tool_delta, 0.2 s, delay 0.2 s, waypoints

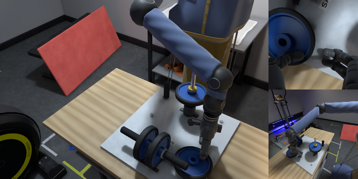R 257 905 651, -4 99 -10, 32 11 94, 48, tips 0 -36 159, 15 34 160, -15 35 160. Camera 947, -3 64 76, 100 5 0

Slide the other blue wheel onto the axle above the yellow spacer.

R481522498500500500501t500500501i500500500m500500500
